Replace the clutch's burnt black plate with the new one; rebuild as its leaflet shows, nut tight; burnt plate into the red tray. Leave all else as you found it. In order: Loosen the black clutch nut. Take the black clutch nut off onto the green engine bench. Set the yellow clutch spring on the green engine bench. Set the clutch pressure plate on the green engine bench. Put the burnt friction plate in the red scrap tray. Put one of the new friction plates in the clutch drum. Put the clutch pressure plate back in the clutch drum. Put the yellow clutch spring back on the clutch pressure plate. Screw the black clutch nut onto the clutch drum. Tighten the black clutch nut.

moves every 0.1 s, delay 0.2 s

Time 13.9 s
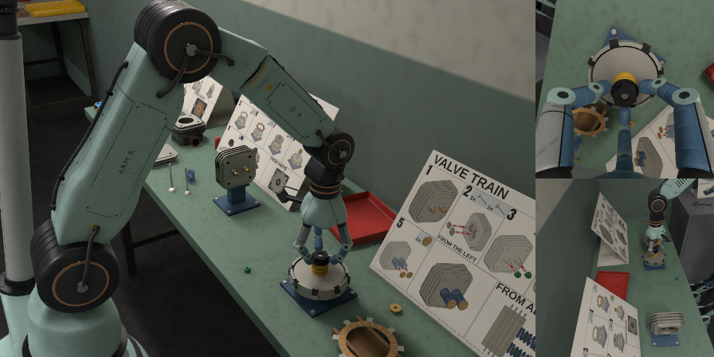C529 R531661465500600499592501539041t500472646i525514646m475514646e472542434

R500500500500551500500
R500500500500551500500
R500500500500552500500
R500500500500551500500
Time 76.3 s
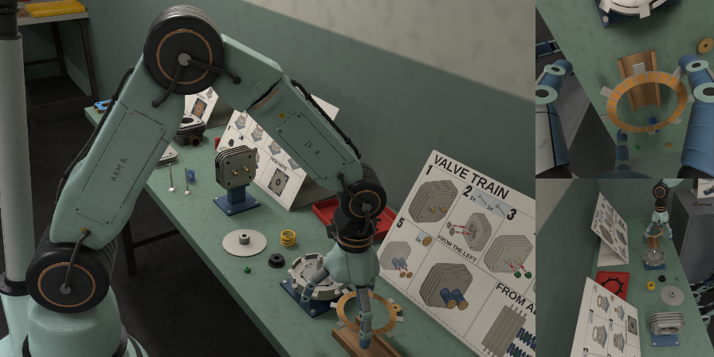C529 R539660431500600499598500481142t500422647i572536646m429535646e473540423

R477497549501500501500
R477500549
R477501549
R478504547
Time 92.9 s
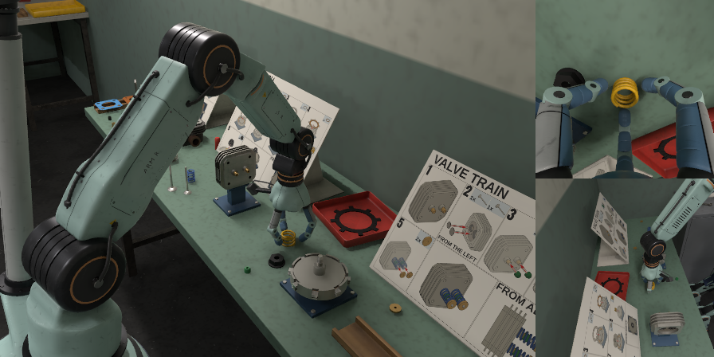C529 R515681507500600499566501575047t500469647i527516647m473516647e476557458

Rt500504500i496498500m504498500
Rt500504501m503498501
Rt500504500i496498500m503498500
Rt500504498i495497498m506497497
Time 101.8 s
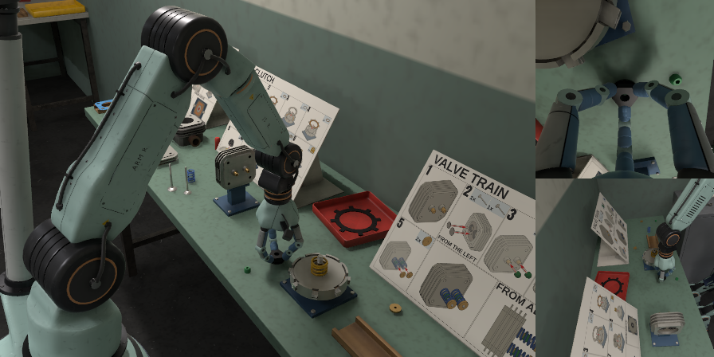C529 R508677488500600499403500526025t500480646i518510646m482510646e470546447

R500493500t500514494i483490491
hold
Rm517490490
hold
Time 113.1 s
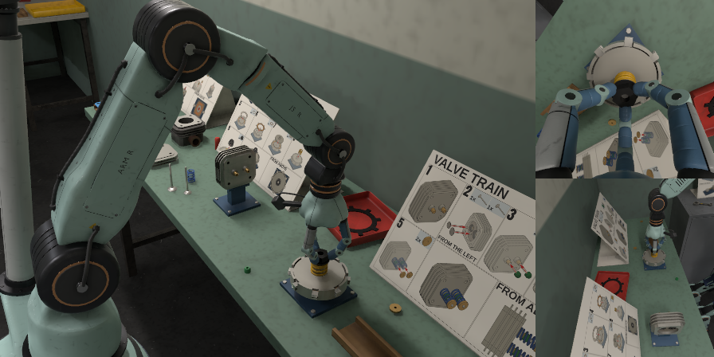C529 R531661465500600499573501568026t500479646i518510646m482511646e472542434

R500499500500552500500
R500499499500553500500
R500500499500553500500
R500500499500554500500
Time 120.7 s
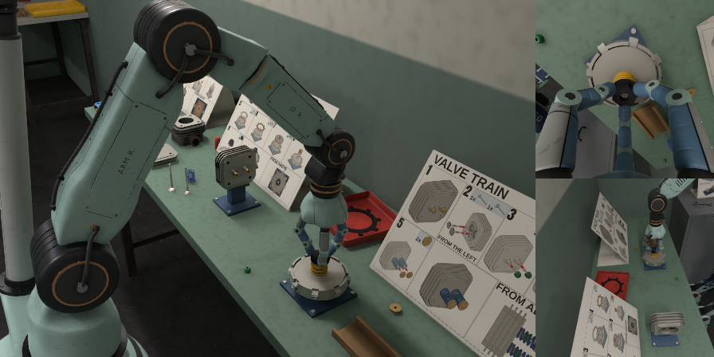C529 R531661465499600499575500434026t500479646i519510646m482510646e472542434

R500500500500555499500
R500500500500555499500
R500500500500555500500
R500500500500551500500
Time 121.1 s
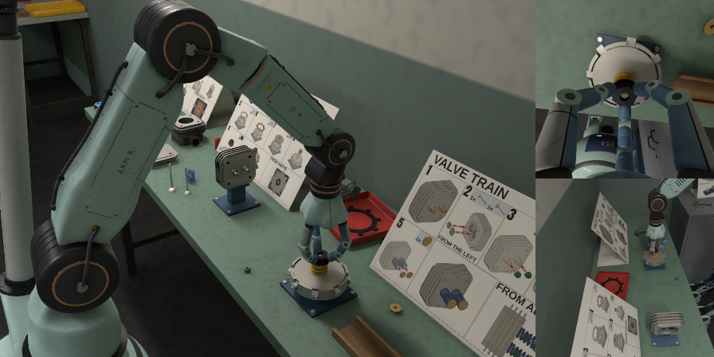C529 R531661465500600499502499400026t500479646i519510646m482510646e472542434

R500500500500532500500
hold
hold
hold
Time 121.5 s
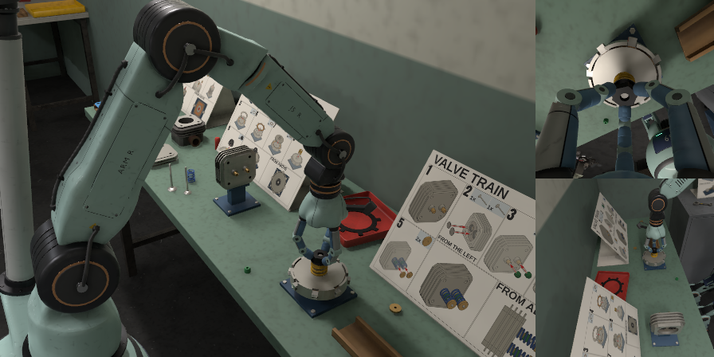C529 R531661465500600500445499416026t500479646i519510646m482510646e472542434

hold
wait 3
R501500500500499500500t500506498i493497497m507495497
R501500500500497500500t500499500i499500500m501500500
R500500500500492500500t500498500i502501500m498501500
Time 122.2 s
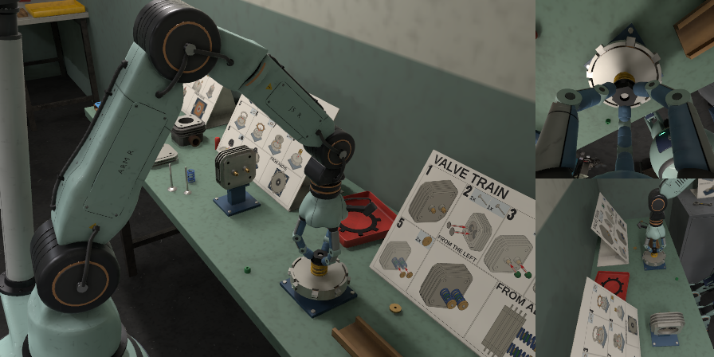C529 R531661465499600499446499416027t500479646i518511646m482510646e472542434

R500501500500485500500t500496500i504501500m497502500
R500501500500469500500t500493500i507503500m493504500
R500500500500455500500
R500500500500448500500
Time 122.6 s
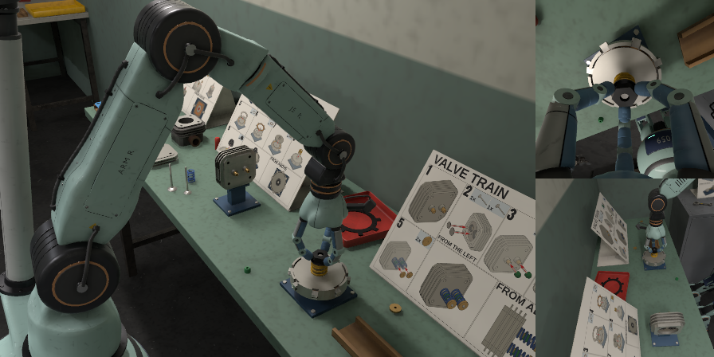C529 R531661465499600499471499404035t500474646i522512646m478512647e472542434

R500500500500447500500
R500500500500447500500
R500500500500447500500
R500500500500447500500
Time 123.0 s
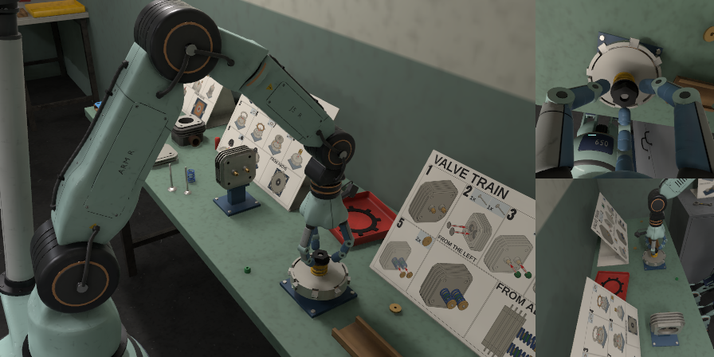C529 R531661465499600499548500412044t500470646i526515646m474515647e472542434

R500500500500447500500
R500500500500447500500
R500500500500447500500
R500500500500447500500
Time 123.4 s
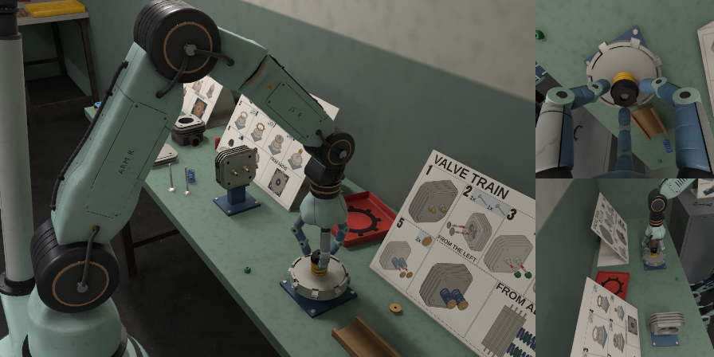C529 R531661465500600499599500484044t500470646i526515646m474515647e472542434

R500500500500447500500
R500500500500447500500
R500500500500447500500
R500500500500447500500
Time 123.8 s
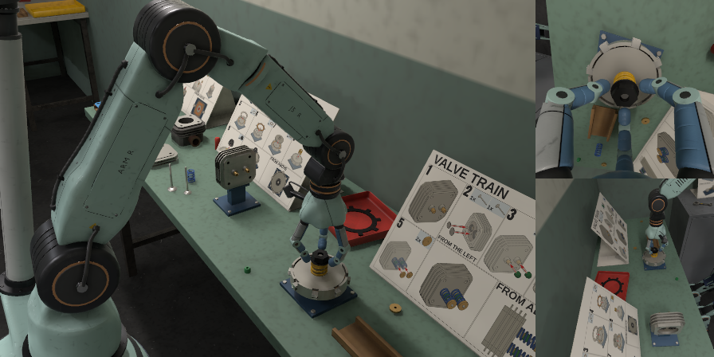C529 R531661465500600499585500552044t500470646i526515646m474515647e472542434

R501500500500448500500
R501500500500447500500
R500500500499447500500
R499500500499447500500
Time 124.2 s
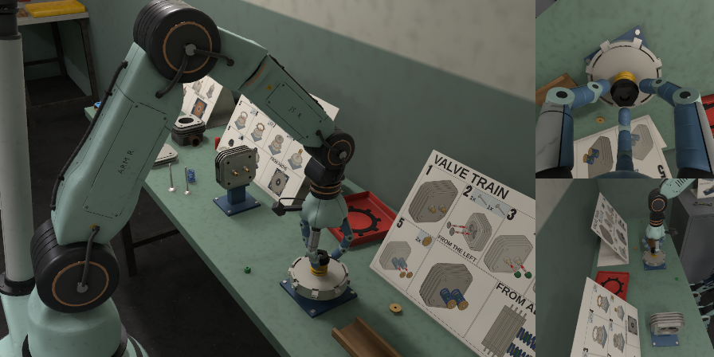C529 R531661465500600500522500598044t500470646i526515646m474515647e472542434

R500500500500447500500
R500500500500447500500
R500500500500448500500
R500500500500447500500
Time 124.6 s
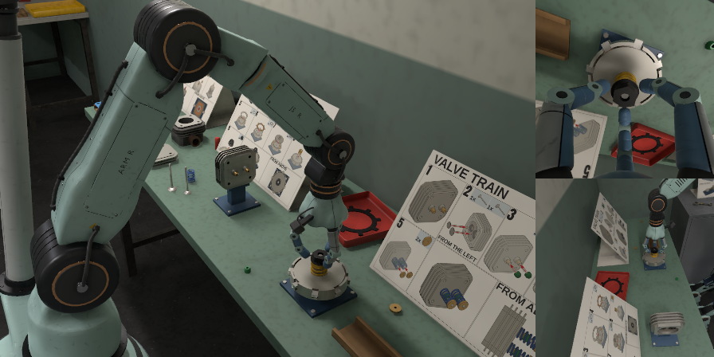C529 R531661465500600499444500583044t500470646i526515646m474515647e472542434

R500500500500446500500
R500500500500446500500
R500500500500451500500t500506500i495498500m506497499
R500500500500468500500t500512500i490495500m511494499
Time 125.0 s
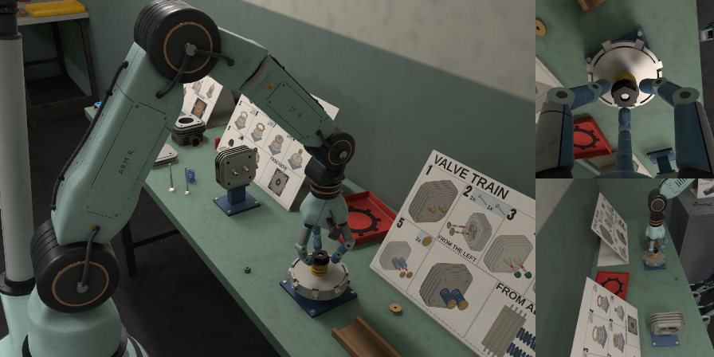C529 R531661465500600499401500516044t500470646i526515646m474515647e472542434

R500500500500487500500i490495500m510494500
R500500500500497500500t500503499i495497499m505497499
R500500499500503500500t500506497i492495496m509495496
R500500500500523500500t500511494i486492492m515492491
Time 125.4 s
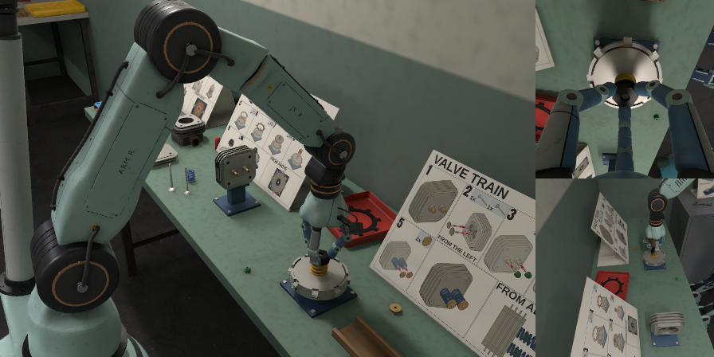C529 R531661465499600499401499487028t500479647i519511647m481511647e472542434

R500500500500544500500
R500500500500553500500t500509496i489495495m511492494
R500500500500554500500t500509496i487494494m512491494
R500500500500555500500t500510496
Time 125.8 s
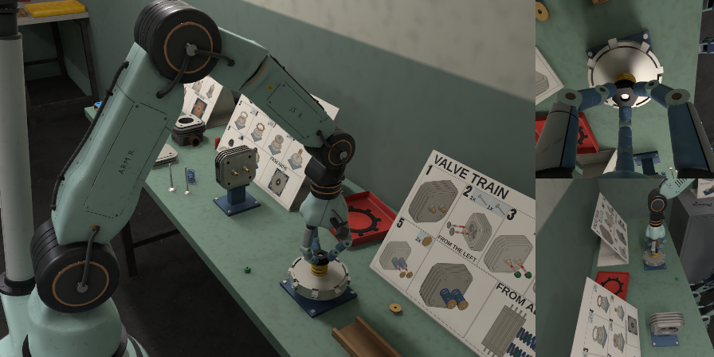C529 R531661465499600499409500540025t500480646i519510646m483511646e472542434

R500500500500555500500
R500500500500555500500
R500500500500555500500
R500500500500555500500
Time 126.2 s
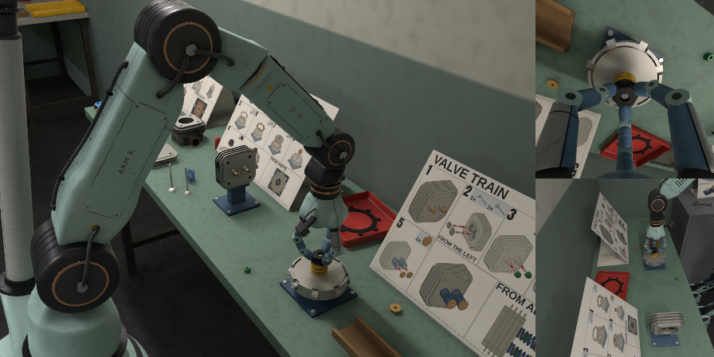C529 R531661465500600500469500595025t500480646i518510646m483510646e472542434

R500500500500554500500
R500500500500555500500
R500500500500555500500
R500500500500554500500
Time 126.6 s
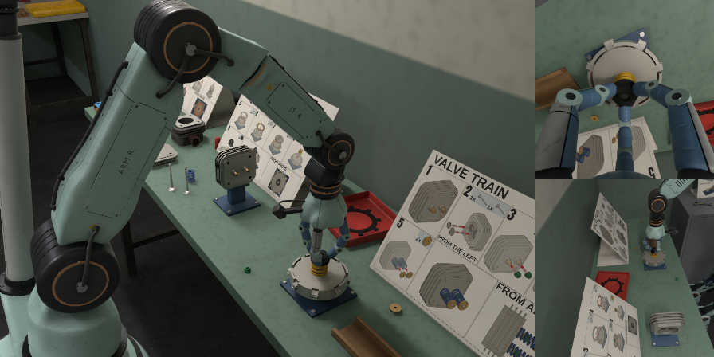C529 R531661465500600499550501587025t500480646i518510646m482510646e472542434

R500500500500554500500m512490493
R500500500500555500500
R500500500500555500500
R500500500500554500500
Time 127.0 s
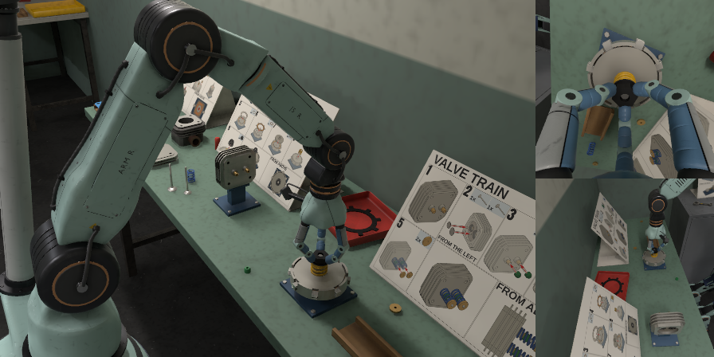C529 R531661465500600499598500521025t500479646i518510646m482510646e472542434

R500500500500554500500
R500500500500555500500
R500500500500555500500
R500500500500555500500
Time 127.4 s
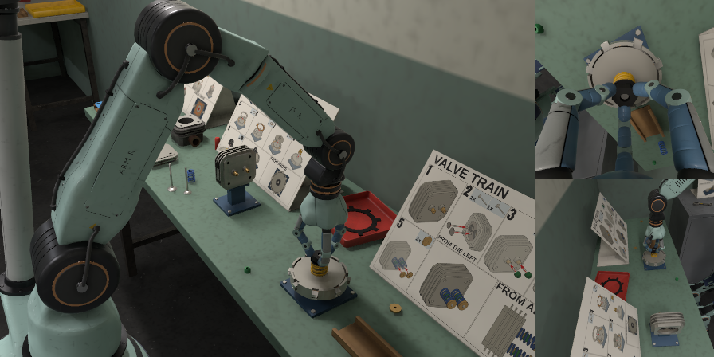C529 R531661465499600499582500442025t500479646i518510646m482510646e472542434

R500500500500555500500
R500500500500555499500
R500500500500555499500
R500500500500554500500
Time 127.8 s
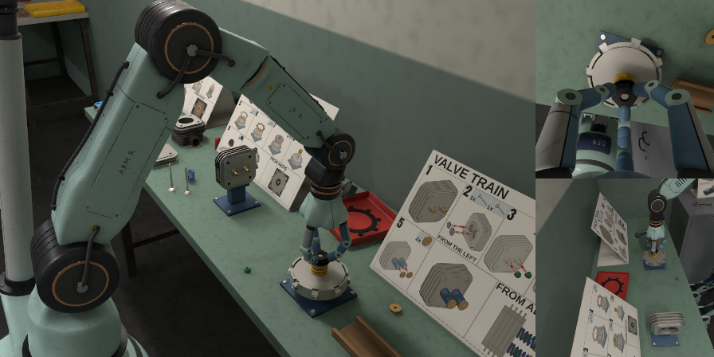C529 R531661465500600499501499400025t500479646i518510646m482510646e472542434

R500500500500550500500
R500499500500532500500
hold
R500500500500502500500t500509496i489496495m510492494
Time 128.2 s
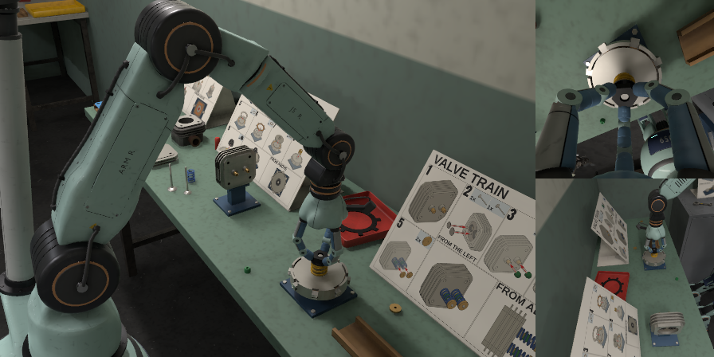C529 R531661465499600499446499416025t500479646i518510646m482510646e472542434

Rt500507497i492497497m508493496
hold
Rt500505498i494498498m506495497
R500500500500498500500t500502499i498499499m502498499
R500500500500496500500t500499500i501500500m499501500
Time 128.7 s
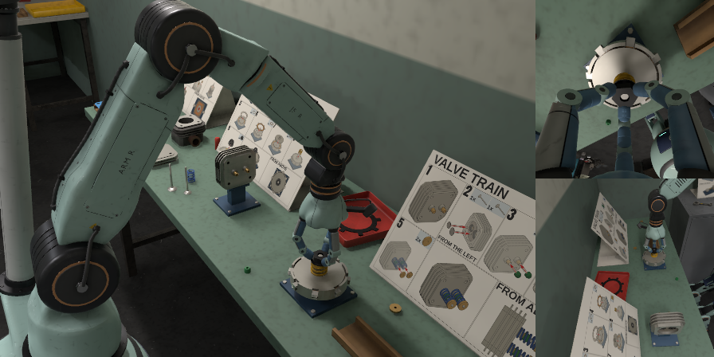C529 R531661465499600499445499417026t500479646i518510646m482510646e472542434

R500500500500492500500t500497500i503501500m498502500
R500500500500485500500t500495500i504502500m496503500
R500500500500470500500t500492500i507504500m494504500
R500500500500455500500t500494500i505503500
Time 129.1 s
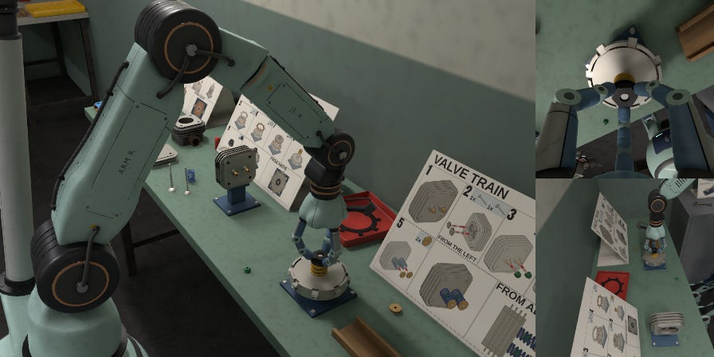C529 R531661465500600499453499412030t500477646i520511646m480511646e472542434

R500500500500449500500
R500500500500448500500i501501500
R500500500500448500500
R500500500500448500500
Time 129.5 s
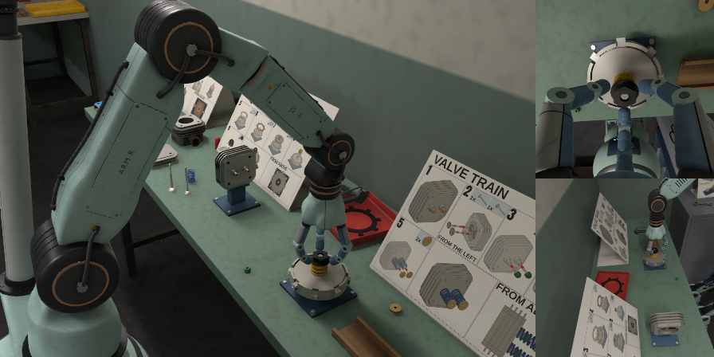C529 R531661465500600499518499402043t500470646i525514646m474514646e472542434

R500500500500448500500
R500500500500448500500
R500500500500448500500
R501499500500448501500
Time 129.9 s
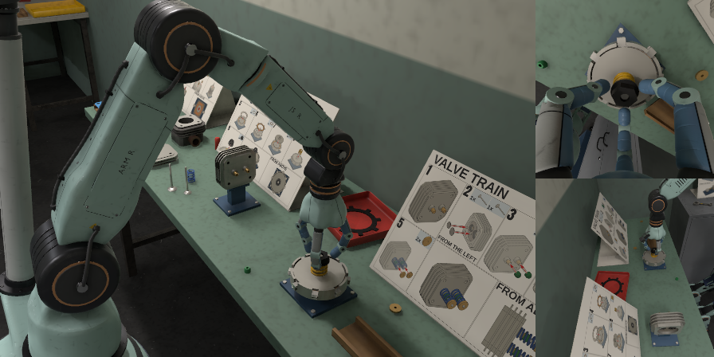C529 R531661465500600499588500453044t500470646i525515646m474514646e472542434

R501499500500448501500
R500500500500448500500
R499501499500448500500
R500500500500448500500
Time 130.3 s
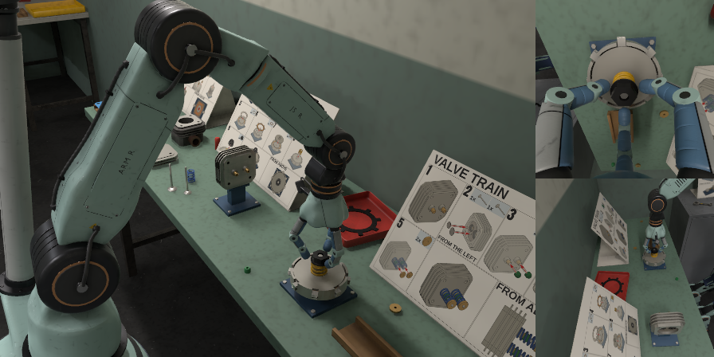C529 R531661465499600499598501520044t500470646i525515646m474514646e472542434

R500500500500448500500
R500500500500448500500
R500500500500448500500
R500500500500448500500
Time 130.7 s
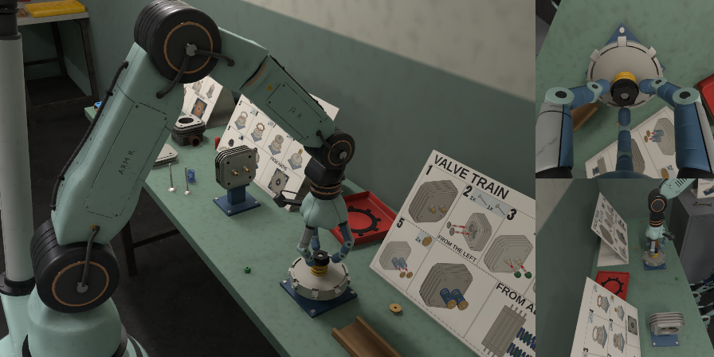C529 R531661465500600499546501589044t500470646i525515646m474514646e472542434

R500500500500448500500
R500500500500448500500
R500500500500448500500
R500500500500448500500
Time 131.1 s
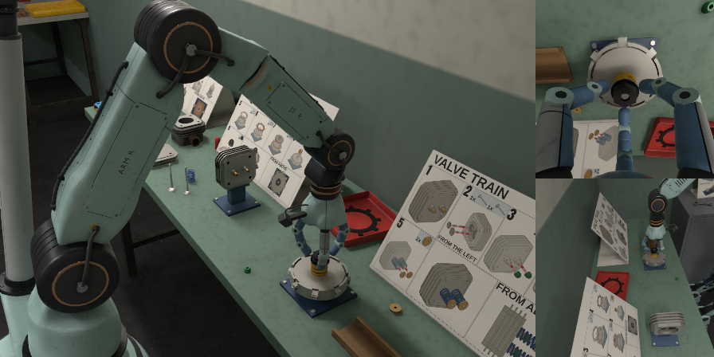C529 R531661465499600500478500598044t500470646i525515646m474514646e472542434

R500500500500448500500
R500500500500448500500
R500500500500449500500
R500500500500451500500t500505500i496498500m505498500
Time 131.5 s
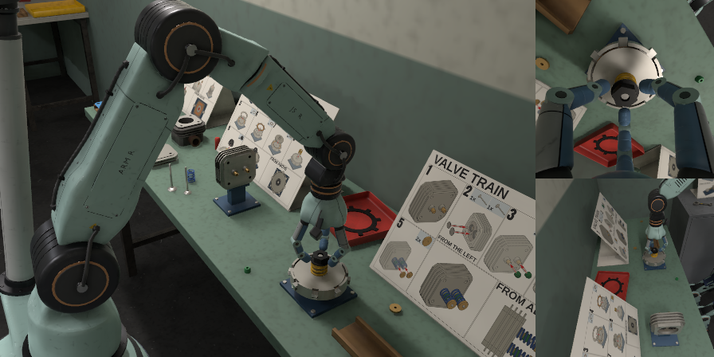C529 R531661465499600499415500553044t500470646i525515646m474514646e472542434

R500500500500469500500t500511500i491495500m510495500
R500500500500487499500t500511500i491495500
Rt500504499i494496498m506496498
R500500500500503500500t500509496i486492493m514492493
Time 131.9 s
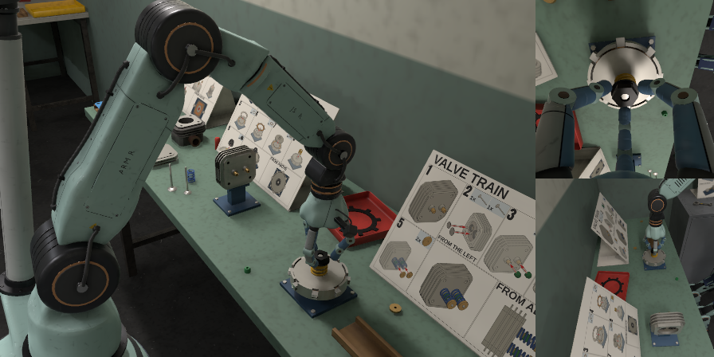C529 R531661465499600499400499498031t500477646i521512646m480512646e472542434

R500500500500523500500t500513493i482490490m518490489
R500500500500543500500m518490490
R500500500500552500500t500513494
R500499500500554500500t500515493i480490489m519488489
